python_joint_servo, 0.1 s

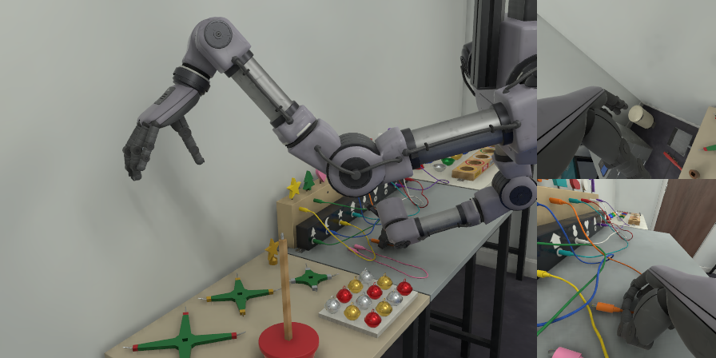R joints -20 4 93 -39 -86 152, 249 -436 -2, 33 -30 -89, -70 -72 -2, 0, tips 16 36 108, 21 49 110, 5 44 65, -12 41 58, -27 39 53. L joints 69 2 73 158 109 -166, 694 237 497, -6 9 -99, -86 -51 1, 96, tips 15 12 123, 26 -105 124, 5 -106 125, -16 -106 122, -40 -102 103. Torso joints 519. Base. Camera 413 1183 806, 10 -94 -34, -99 -9 -6
right.servo_j([-0.356, 0.065, 1.622, -0.677, -1.501, 2.653])
right.gripper.move(0.000)
right.move_thumb(0.016, 0.036, 0.108)
right.move_index(0.021, 0.049, 0.110)
right.move_middle(0.005, 0.044, 0.065)
right.move_ring(-0.012, 0.041, 0.058)
right.move_little(-0.027, 0.039, 0.053)
left.servo_j([1.204, 0.029, 1.266, 2.753, 1.906, -2.898])
left.gripper.move(0.096)
left.move_thumb(0.015, 0.012, 0.123)
left.move_index(0.026, -0.105, 0.124)
left.move_middle(0.005, -0.106, 0.125)
left.move_ring(-0.016, -0.106, 0.122)
left.move_little(-0.040, -0.102, 0.103)
torso.move(0.519)
base.move(0.000, 0.000, 0.000)

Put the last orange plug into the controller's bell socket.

right.servo_j([-0.359, 0.063, 1.624, -0.679, -1.501, 2.654])
right.move_thumb(0.016, 0.039, 0.107)
right.move_index(0.021, 0.045, 0.107)
right.move_middle(0.005, 0.045, 0.066)
right.move_ring(-0.012, 0.041, 0.059)
right.move_little(-0.027, 0.038, 0.053)
